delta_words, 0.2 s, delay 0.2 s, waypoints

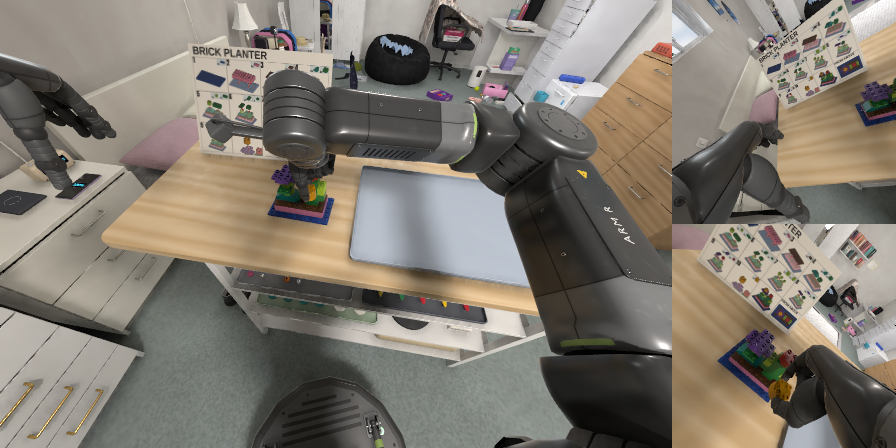R -47 314 351, 0 100 0, 7 0 100, 13, tips 15 28 124, 15 67 125, 7 45 63, -10 42 56, -22 42 51. L -336 186 271, 1 100 0, 20 0 -98, 96, tips 15 12 123, 21 -106 124, 4 -106 125, -13 -107 122, -28 -104 102. Base. Head -11 40. Camera 447, 3 77 64, 100 -4 0

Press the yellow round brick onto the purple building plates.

R left 41 up 18 away 26 cw 3 close 13t504534485i507465484m500500500r500500500l500500500 L up 1 tipaway 0 B500500500 E501500
